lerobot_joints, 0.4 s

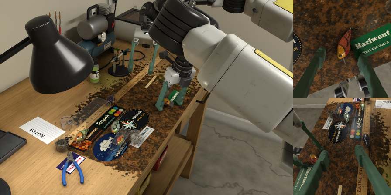R joints 133 26 -109 63 -44 63 -135, 679 -98 106, -24 78 -58, 96 30 -1, 58. L joints 143 -4 -107 95 -65 7 -22, 539 -69 19, 18 -11 -98, -54 -84 -1, 74. Torso joints 359. Camera 244 898 671, 31 -78 -54, -90 -42 9
{"right_j1.pos": 132.6, "right_j2.pos": 26.0, "right_j3.pos": -109.4, "right_j4.pos": 62.5, "right_j5.pos": -44.3, "right_j6.pos": 63.2, "right_j7.pos": -135.5, "right_grip.pos": 47, "left_j1.pos": 142.9, "left_j2.pos": -4.2, "left_j3.pos": -107.4, "left_j4.pos": 95.4, "left_j5.pos": -64.9, "left_j6.pos": 6.6, "left_j7.pos": -21.9, "left_grip.pos": 59, "t1.pos": 359.3}

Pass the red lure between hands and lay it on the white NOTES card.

{"right_j1.pos": 132.6, "right_j2.pos": 26.0, "right_j3.pos": -109.4, "right_j4.pos": 62.5, "right_j5.pos": -44.3, "right_j6.pos": 63.2, "right_j7.pos": -135.5, "right_grip.pos": 47, "left_j1.pos": 142.8, "left_j2.pos": -3.5, "left_j3.pos": -108.5, "left_j4.pos": 93.3, "left_j5.pos": -62.0, "left_j6.pos": 8.4, "left_j7.pos": -33.5, "left_grip.pos": 59, "t1.pos": 359.3}
